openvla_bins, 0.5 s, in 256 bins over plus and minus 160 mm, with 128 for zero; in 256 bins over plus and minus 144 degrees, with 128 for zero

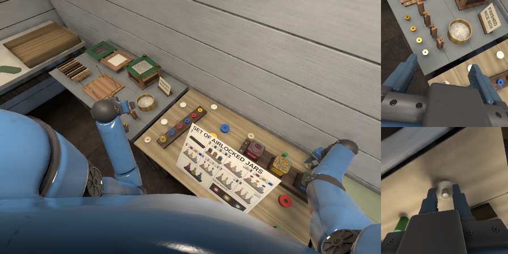R 661 203 853, 0 51 86, 56 71 -42, 30. L -316 -90 714, -19 -18 97, 96 -24 14, 94. Base. Camera 868, 0 -51 -86

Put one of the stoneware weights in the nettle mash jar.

128 127 126 128 128 128 24 128 128 128 128 128 128 255 128 128 128
